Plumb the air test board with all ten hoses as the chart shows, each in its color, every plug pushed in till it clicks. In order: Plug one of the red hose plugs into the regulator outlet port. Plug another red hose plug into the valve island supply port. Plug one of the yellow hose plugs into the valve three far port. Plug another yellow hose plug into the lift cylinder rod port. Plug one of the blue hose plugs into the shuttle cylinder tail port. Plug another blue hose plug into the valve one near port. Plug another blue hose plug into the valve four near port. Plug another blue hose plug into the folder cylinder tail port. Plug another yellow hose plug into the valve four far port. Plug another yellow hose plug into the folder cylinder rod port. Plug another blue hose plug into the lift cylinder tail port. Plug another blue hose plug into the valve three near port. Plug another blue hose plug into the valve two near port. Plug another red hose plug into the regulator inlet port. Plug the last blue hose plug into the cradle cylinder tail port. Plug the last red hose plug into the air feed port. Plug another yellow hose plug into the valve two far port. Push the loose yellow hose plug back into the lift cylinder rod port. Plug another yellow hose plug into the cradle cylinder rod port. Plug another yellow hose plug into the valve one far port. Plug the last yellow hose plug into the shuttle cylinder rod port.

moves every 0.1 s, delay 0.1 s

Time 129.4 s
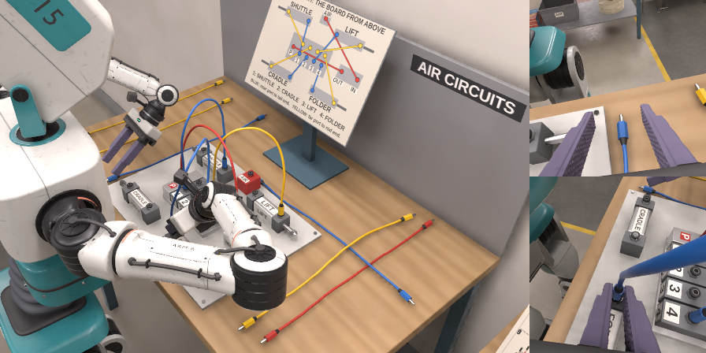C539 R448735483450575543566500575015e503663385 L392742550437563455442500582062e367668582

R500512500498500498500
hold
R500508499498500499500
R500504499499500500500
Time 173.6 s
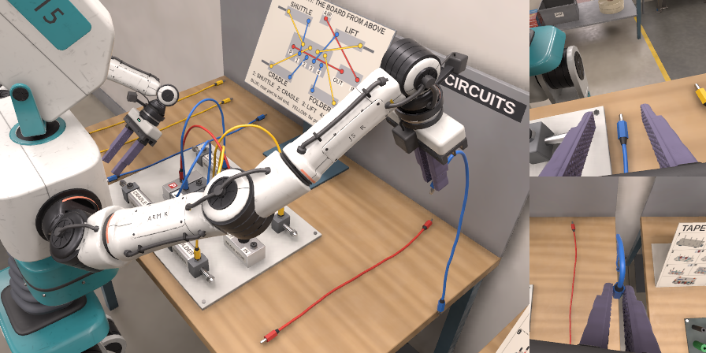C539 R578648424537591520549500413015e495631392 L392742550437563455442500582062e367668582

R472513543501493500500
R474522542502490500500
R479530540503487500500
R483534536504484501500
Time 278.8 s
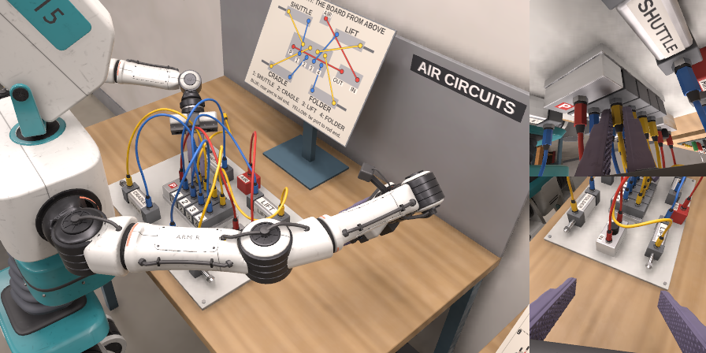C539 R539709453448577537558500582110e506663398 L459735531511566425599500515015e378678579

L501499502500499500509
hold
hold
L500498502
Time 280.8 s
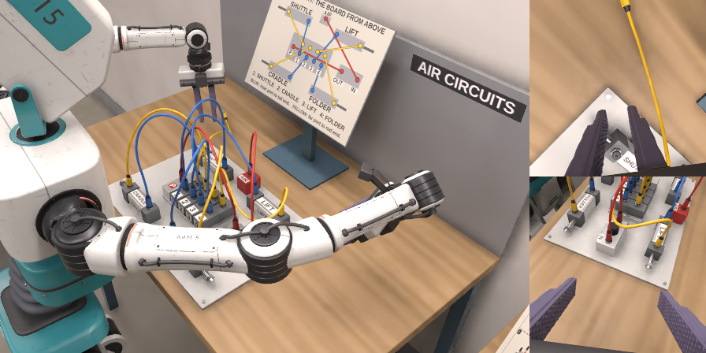C539 R539709453448577537558500582110e506664399 L461730594507600497600493503028e384659577

L494505530519502501500
L495506530519502501500
L496505529519502500500
L497505527519502500500
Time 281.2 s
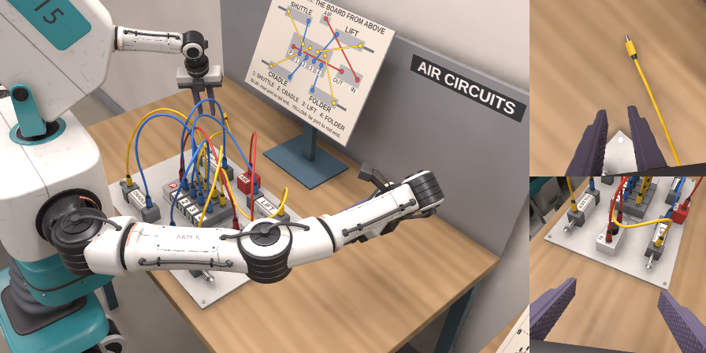C539 R539709453448577537558500582110e506663398 L459732608507596526600494498028e381657578

L500504526519502500500
L503504525519502500500
L506503525519502501500
L509502524519502501534
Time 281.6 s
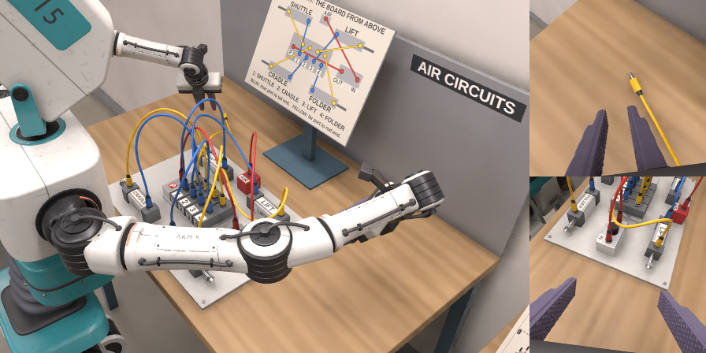C539 R539709453448577537558500582110e506663398 L459734619508585552600495493028e381657578

L513501524518502500500e519504494
L517501524519502500500e524505491
L520501524519502500500e527510489
L521504522518502500500e524522490
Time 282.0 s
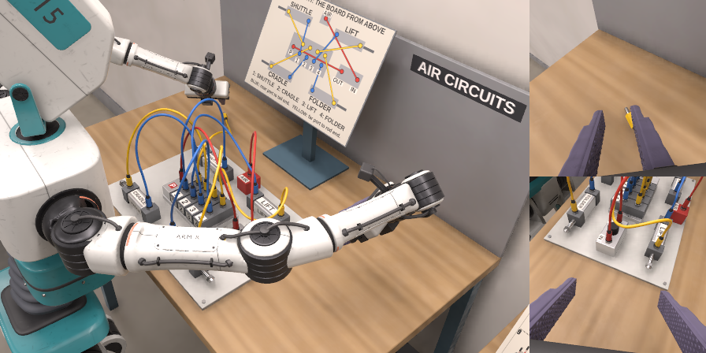C539 R539709453448577537558500582110e506663398 L466734630509567574599498489046e389659575

L516514515513501500500e518528492
Re500500500 L508523508507501500500e513526493
L503517503
hold
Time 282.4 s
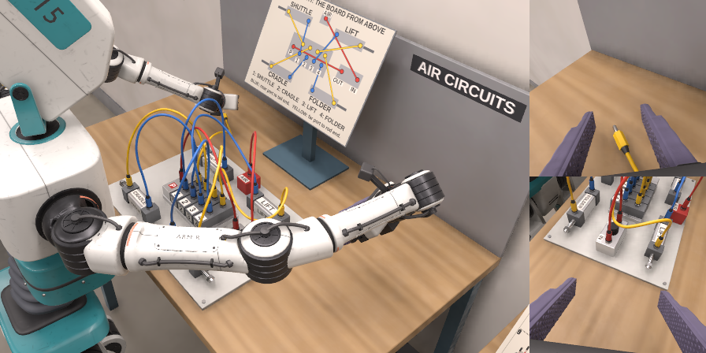C539 R539709453448577537558500582110e506663398 L471741636510555583599501488062e398669571

hold
hold
L499510499500497500470
L499518498500495500500
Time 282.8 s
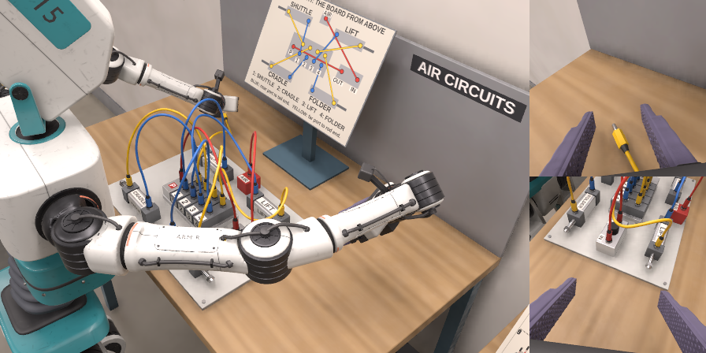C539 R539709453448577537558500582110e506664398 L471742636510554583599500488062e398670571

L499520497
L499516499501498500500
L499514500
L501512499
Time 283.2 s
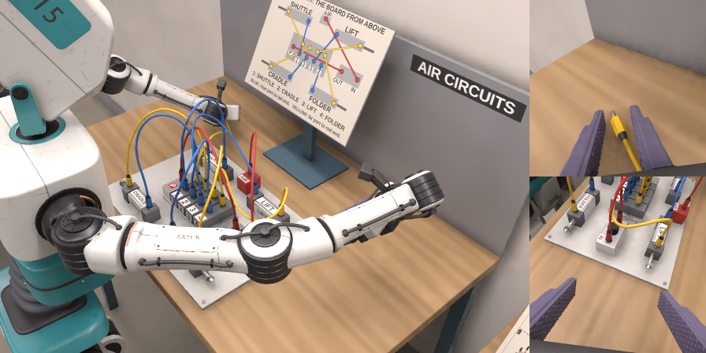C539 R539709453448577537558500582110e506664398 L471750635506554584600500493032e402676568

L500507500
hold
hold
L500502500499500500500
hold
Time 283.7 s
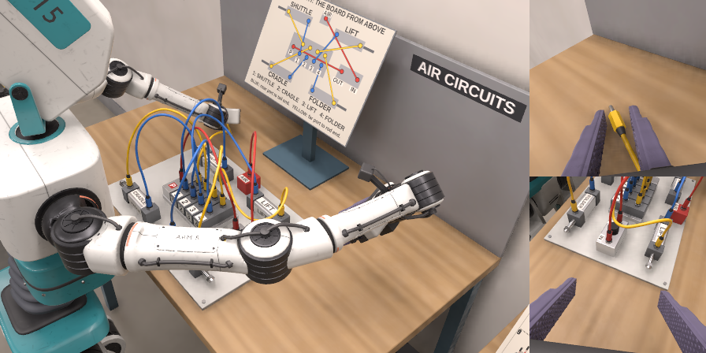C539 R539709453448577537558500582110e506663398 L471752635506553584600500493032e403679567

L499502500499500500469
hold
hold
hold
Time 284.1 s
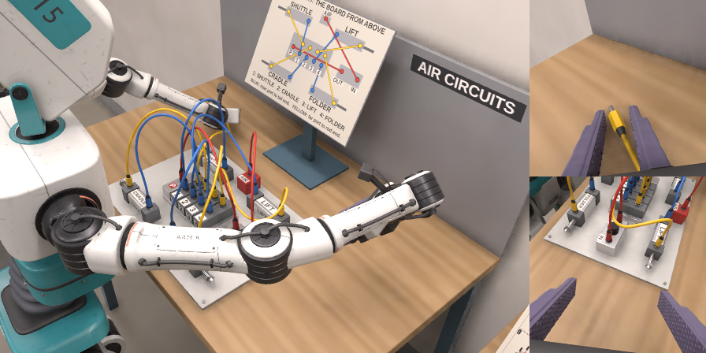C539 R539709453448577537558500582110e506664398 L471752635506554584600500493032e402678567

hold
hold
hold
hold
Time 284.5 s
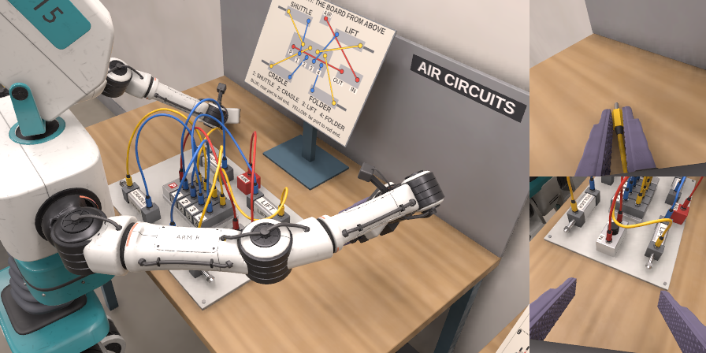C539 R539709453448577537558500582110e506664398 L471752635506554584600500493015e402678567

hold
L497489495497500500500
L494477489494499500500
L490476479489498499500
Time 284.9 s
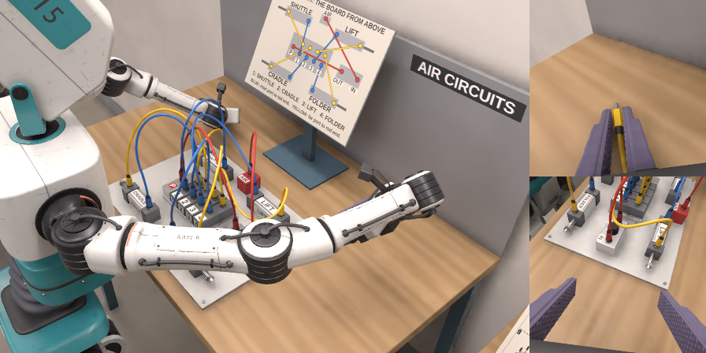C539 R539709453448577537558500582110e506664398 L470751634506555583600500493015e401677568

Re500501500 L485485469483498499500e477474514
Re500501501 L484489466481498500500e477477513
L486489467481498500500e478483510
L488489469481498500500e480488508
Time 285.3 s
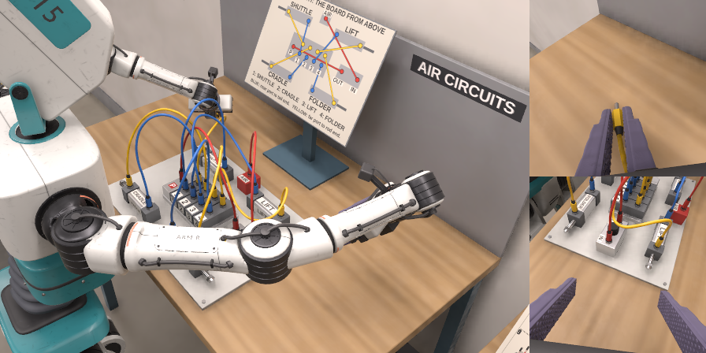C539 R539709453448577537558500582110e506664399 L465743622505572569600497495015e392666574

L490488471480497499500e484489506
L491489473480497499500e485492505
L493489474481498500500e488492503
L494489476481498500500
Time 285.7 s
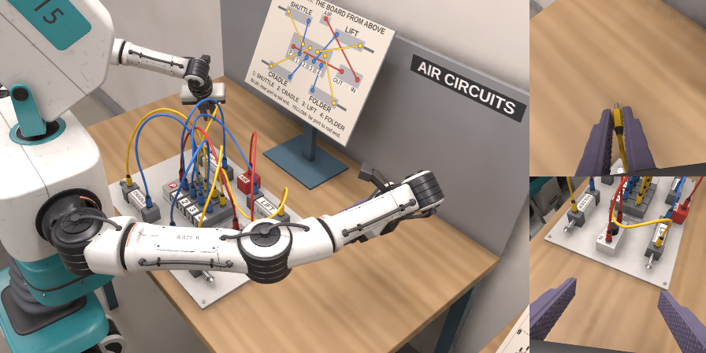C539 R539709453448577537558500582110e506663399 L460738609504589546600495500015e384661577

L496488477481498499500
L497488479481498499500
L498489480481498499500
L499489480481498499500
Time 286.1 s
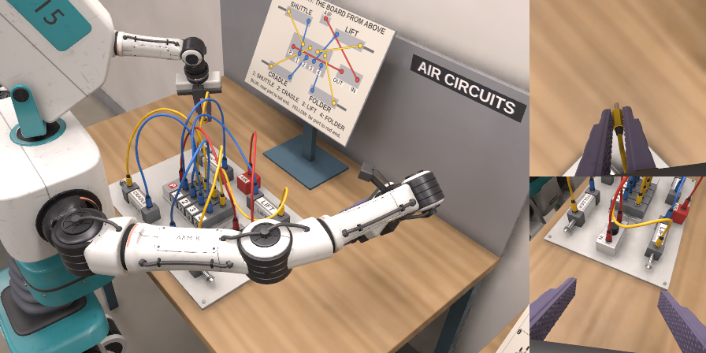C539 R539709453448577537558500582110e506664399 L458733599504598519600495504015e380660578

L500489480481498499500
L500490480481498500500
L500490480481498500500
L501489480481498499500
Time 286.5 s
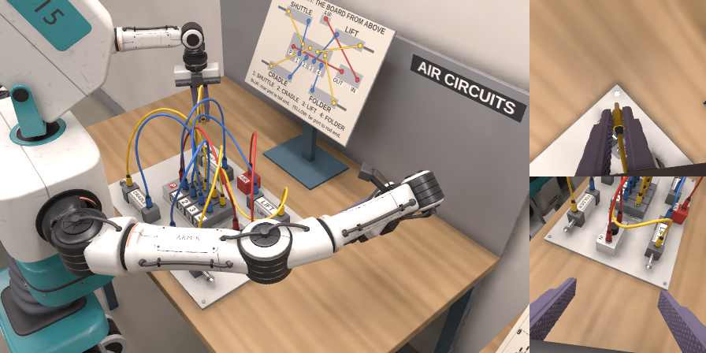C539 R539709453448577537558500582110e506664399 L458728590505599490600496509015e381661578

L501489480482498499500
L502490479482498499500
L502492478481498499500
Re500499500 L502498477482498500500e505508498
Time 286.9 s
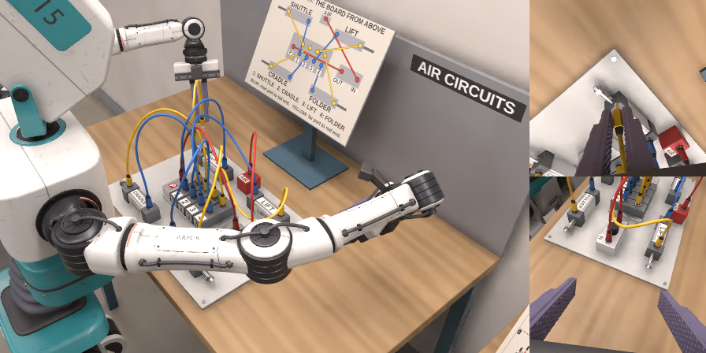C539 R539709453448577537558500582110e506664399 L458723581507593463599497513015e384664578

L502505478485498500500
L502515482492499500500
L501522487
L501515493
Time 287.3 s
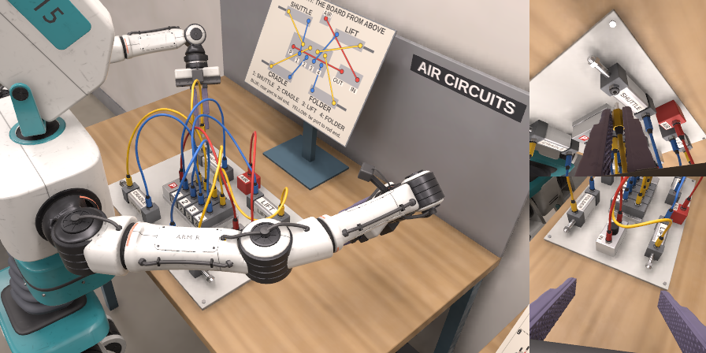C539 R539709453448577537558500582110e506664398 L459726572509583444599500515015e385669577

hold
hold
hold
L499504500499500500500
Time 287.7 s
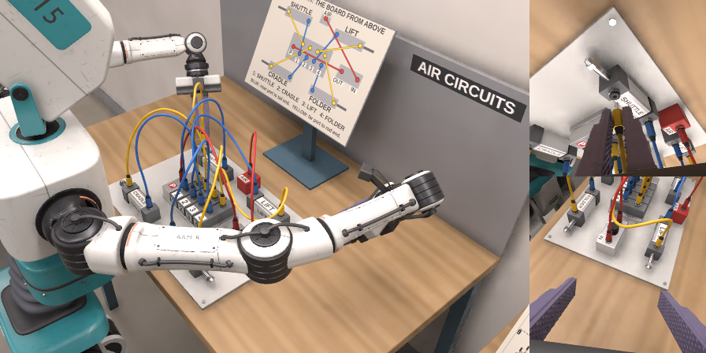C539 R539709453448577537558500582110e506664398 L459729570509583445599500516015e385671577

L499508500
L500508500
L501506501
L500507500
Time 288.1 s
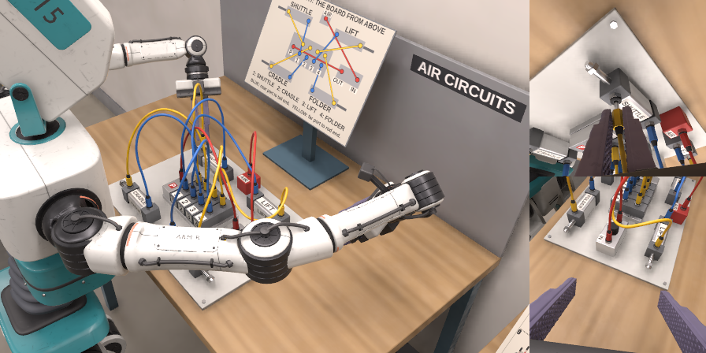C539 R539709453448577537558500582110e506664398 L459732570509582444599500516015e385672577

L500509500
hold
L500508500
hold
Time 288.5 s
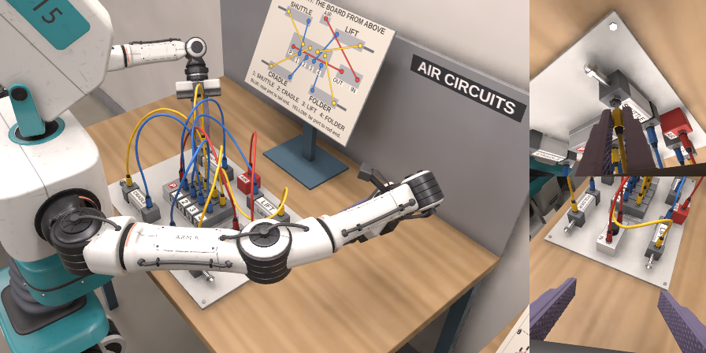C539 R539709453448577537558500582110e506663398 L459733570509582443599500516015e385673577

hold
L500497500
L500488500
L500487499501500500500
hold
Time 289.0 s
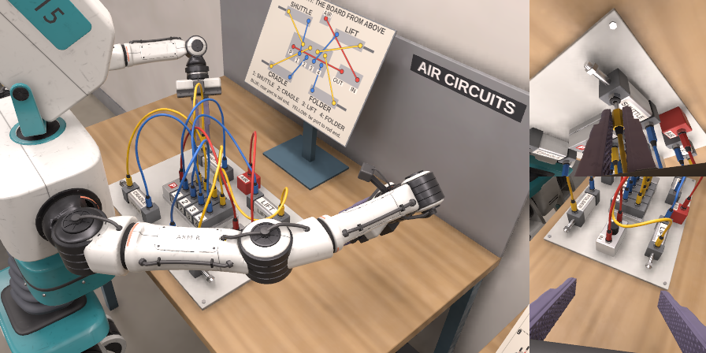C539 R539709453448577537558500582110e506664398 L459731571509582444599500516015e385672577

L500499500
hold
hold
L500504499
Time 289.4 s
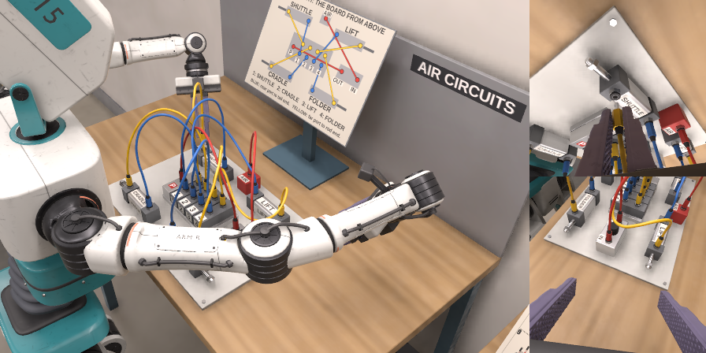C539 R539709453448577537558500582110e506664398 L459730570509583444599500516015e385672577

L500508499
L500508499
L500506500
L500507500e501499500
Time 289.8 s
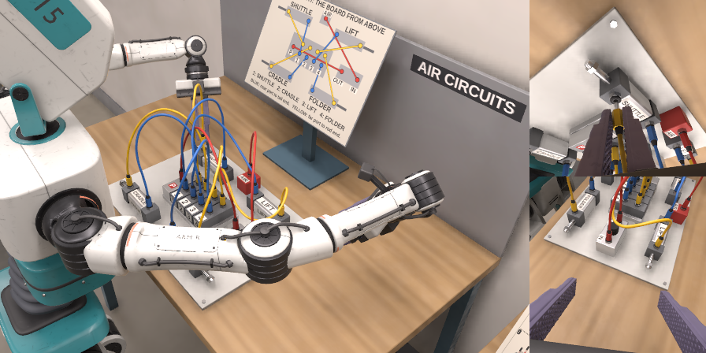C539 R539709453448577537558500582110e506664398 L459732570509582444599500516015e385673577

L500508500
L500506500500500499500
hold
hold
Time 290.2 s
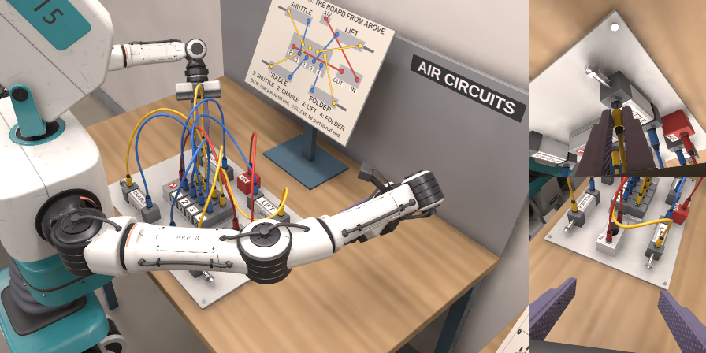C539 R539709453448577537558500582110e506664398 L459734570509582444599500515015e384673577

L501509500
L501514500502500501500
L501515500503500501500
L501516499
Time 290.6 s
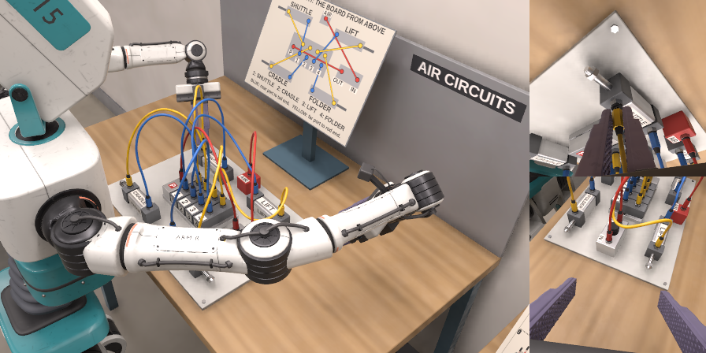C539 R539709453448577537558500582110e506664399 L459735570509582444599500515015e385674577

L501516500503499500500
L501511500
L501508500501500501500
L501505500500500501500
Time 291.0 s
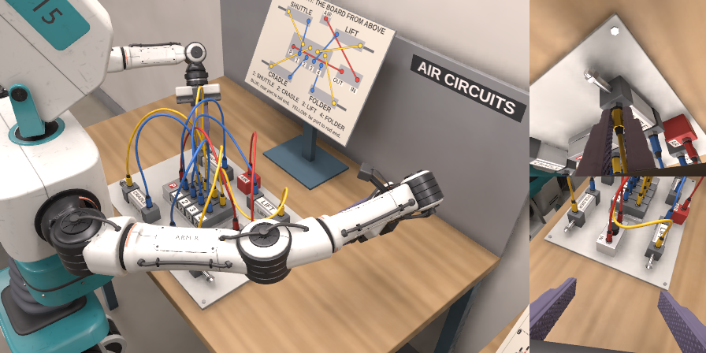C539 R539709453448577537558499582110e506664399 L459737570509583445599499515015e384674577

L501502500499500500500
L501500500499499499500
L501499500
hold
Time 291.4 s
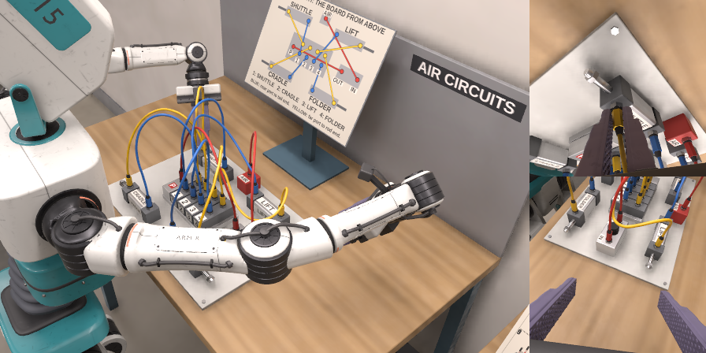C539 R539709453448577537558500582110e506664398 L459737570509582444599500515015e385674577

hold
L501499500499500500510
L501499500499500500509
hold
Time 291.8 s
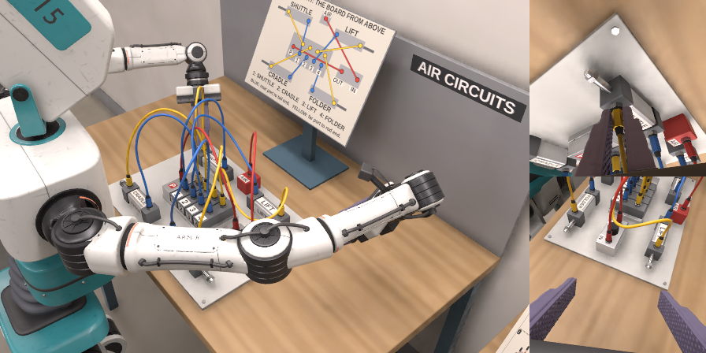C539 R539709453448577537558500582110e506664398 L459737570509582444599500516015e385674577

hold
hold
hold
L499494505
L497483512
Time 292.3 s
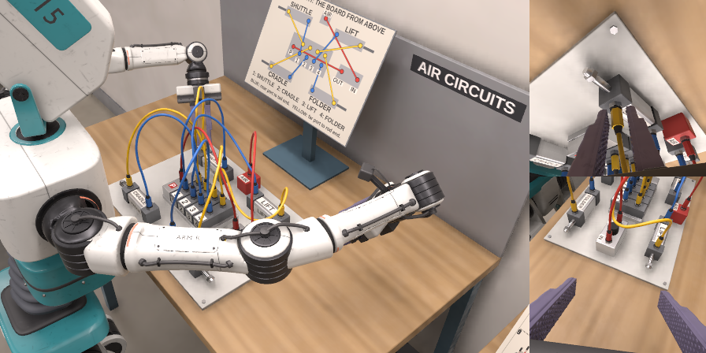C539 R539709453448577537558500582110e506664399 L459736570509582443599500516025e385674577

L494473519500498500504
L488468522500493500500
L487471524499488499500
Re500501500 L490479525499484499500e477490507
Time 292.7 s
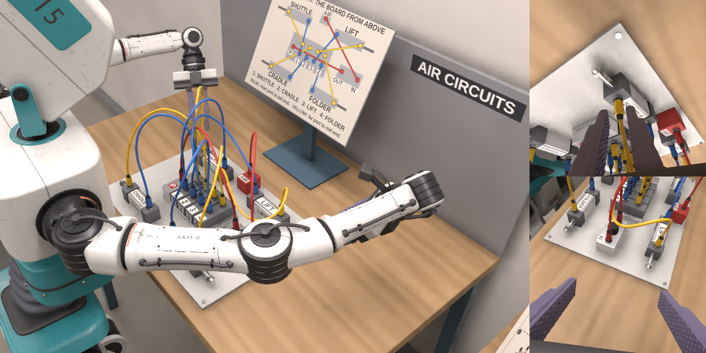C539 R539709453448577537558500582110e506664398 L456726577512582444598500521028e383670578

L498488526498483499500e484494504
L507493526498482499500e494498501
L511495523498482499500e497500501
L510496519499482499500e492499502
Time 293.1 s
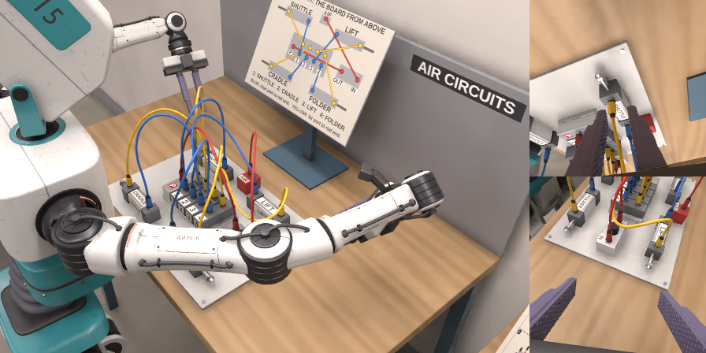C539 R539709453448577537558500582110e506664399 L455719589528580447589499545028e376668580

L501498514499482499500e475500505
L487497507499482499500
L473496498499484499500
L461494489499487499500
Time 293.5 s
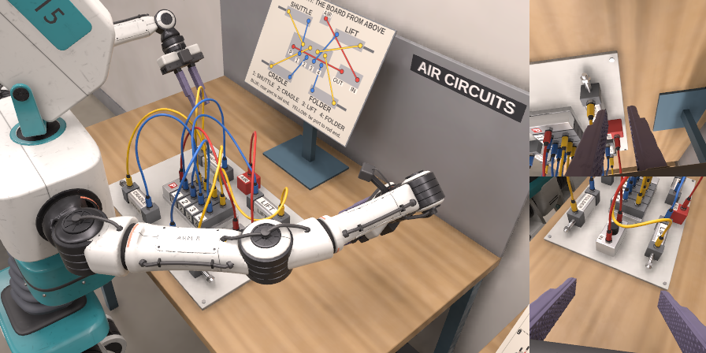C539 R539709453448577537558500582110e506664399 L455718595542579455574499568028e365667582

L454494484498489499500
L452494482498491499500
L451494481499493499500
L451494481499495500500
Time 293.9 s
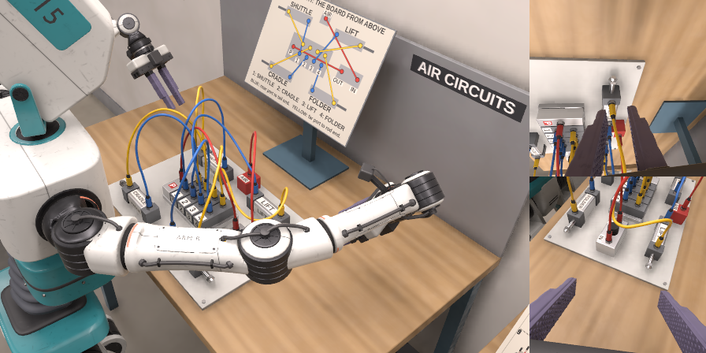C539 R539709453448577537558500582110e506664399 L437715589551578463560499580028e336668579

L452494481499496500540
L452494481499496500540
L451494481498496500540e455500468
L451494481498496500540e458503465
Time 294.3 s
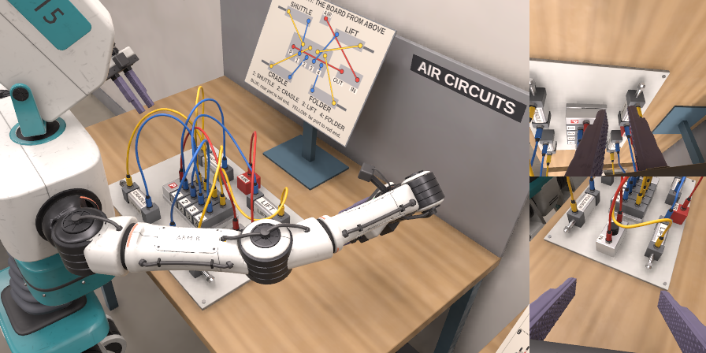C539 R539709453448577537558500582110e506664399 L415712581555577468552498585028e312667568

L452494481499497500540e461504461
L452493481499497500540e466504457
L462495485499497501540e475503466
L482498493499499501520
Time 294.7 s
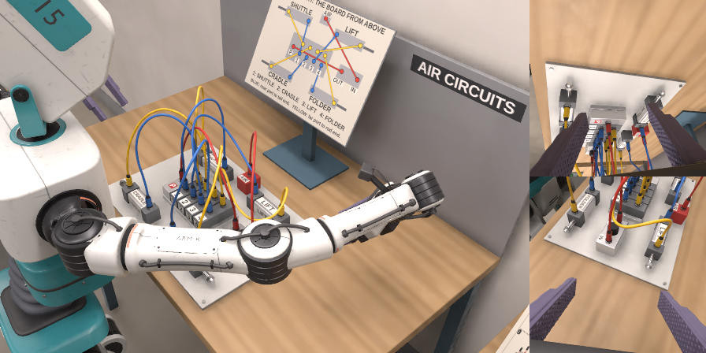C539 R539709453448577537558500582110e506664399 L394710573558576471546499589091e294668550

L496501498
hold
L500500500500501500500
hold
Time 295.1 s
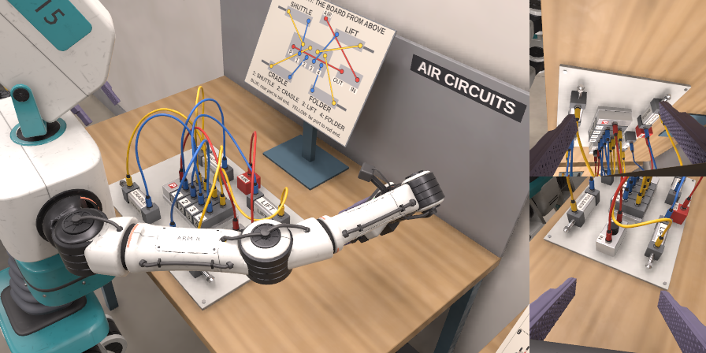C539 R539709453448577537558500582110e506664399 L390709571558576471545500589111e291669546

hold
hold
hold
hold
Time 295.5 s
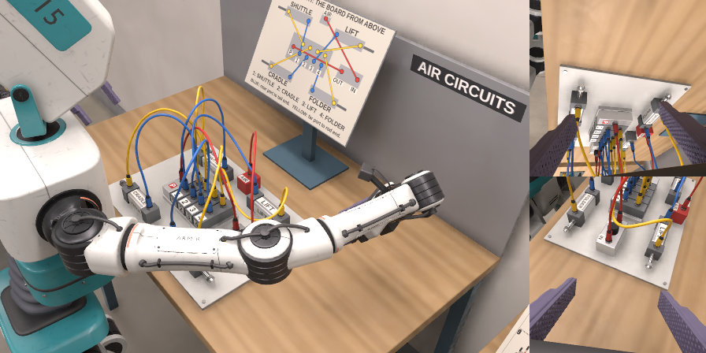C539 R539709453448577537558500582110e506664399 L390709571558576471545500589111e292669546

hold
hold
hold
hold
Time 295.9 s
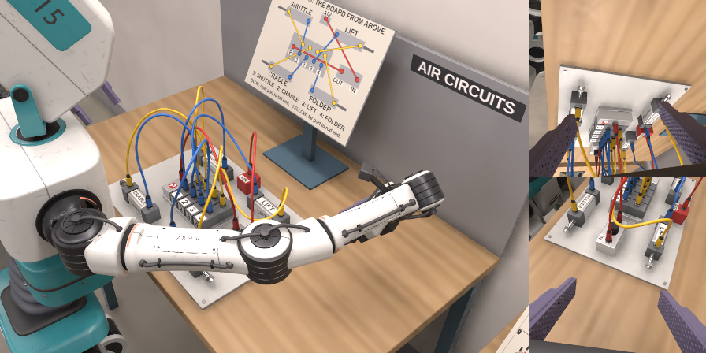C539 R539709453448577537558500582110e506664399 L390709571558576471545500589111e292669546

done
